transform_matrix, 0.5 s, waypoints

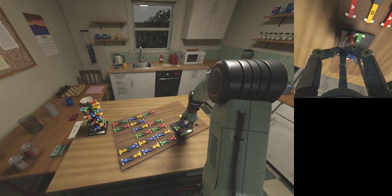R 352 -281 1006, 0 0 -100, 96 -29 0, 13, tips 0 -14 144, 13 8 144, -13 7 144. Base. Head -25 35. Camera 50 173 1573, 75 -35 -57, -42 -91 0
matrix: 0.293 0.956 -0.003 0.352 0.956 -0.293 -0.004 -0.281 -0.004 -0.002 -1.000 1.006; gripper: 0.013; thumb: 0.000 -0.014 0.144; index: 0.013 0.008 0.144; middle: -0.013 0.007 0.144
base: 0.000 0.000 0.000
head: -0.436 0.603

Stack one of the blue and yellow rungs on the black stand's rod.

matrix: 0.292 0.957 0.000 0.353 0.957 -0.292 -0.007 -0.281 -0.006 0.002 -1.000 0.971; gripper: 0.000; thumb: 0.000 -0.012 0.143; index: 0.009 0.006 0.143; middle: -0.009 0.005 0.142
head: -0.433 0.603
